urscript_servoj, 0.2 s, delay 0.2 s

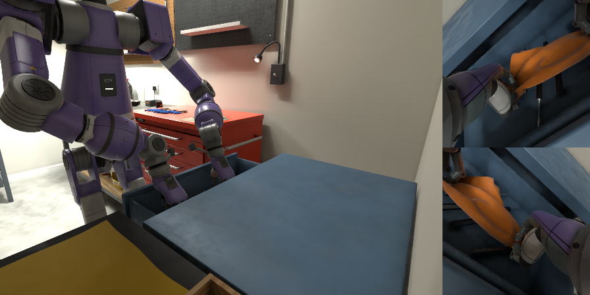R joints 58 17 -106 86 21 -63 92, 340 15 746, -21 -2 -98, 97 9 -21, 0, tips 17 35 106, 19 51 108, 6 45 63, -10 43 56. L joints 22 47 -55 96 21 -49 49, 341 224 745, -21 2 -98, -97 8 21, 0, tips 16 -43 105, 22 -55 108, 7 -45 63, -10 -43 56. Torso joints 533. Base. Camera 865 -380 1156, -62 73 -28, 76 65 1
servoj([1.0089, 0.2927, -1.8421, 1.5058, 0.3583, -1.0981, 1.6095]) # right
rq_move(255) # right
set_thumb([0.017, 0.035, 0.106]) # right
set_index([0.019, 0.051, 0.108]) # right
set_middle([0.006, 0.045, 0.063]) # right
set_ring([-0.010, 0.043, 0.056]) # right
servoj([0.3918, 0.8267, -0.9611, 1.6767, 0.3585, -0.8613, 0.8511]) # left
rq_move(255) # left
set_thumb([0.016, -0.043, 0.105]) # left
set_index([0.022, -0.055, 0.108]) # left
set_middle([0.007, -0.045, 0.063]) # left
set_ring([-0.010, -0.043, 0.056]) # left
set_torso([0.533])
set_base([0.000, 0.000, 0.0000])

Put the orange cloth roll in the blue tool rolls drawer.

rq_move(212) # right
set_thumb([0.017, 0.025, 0.108]) # right
set_index([0.017, 0.069, 0.108]) # right
set_middle([0.006, 0.043, 0.070]) # right
set_ring([-0.010, 0.040, 0.066]) # right
rq_move(210) # left
set_thumb([0.018, -0.024, 0.107]) # left
set_index([0.017, -0.069, 0.107]) # left
set_middle([0.007, -0.044, 0.075]) # left
set_ring([-0.010, -0.040, 0.066]) # left
